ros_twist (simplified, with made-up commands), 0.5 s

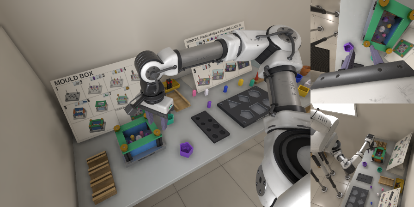R 578 138 173, 1 0 -100, 86 52 1, 45. Base. Camera 237 259 597, 70 -25 -67, -43 -90 -11

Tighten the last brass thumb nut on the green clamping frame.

twist: {linear: {x: -0.090, y: -0.001, z: 0.086}, angular: {x: 0.00, y: 0.00, z: 0.00}}
gripper: {position: 0.083}
cmd_vel: {linear: {x: 0.000, y: 0.000}, angular: {z: 0.000}}
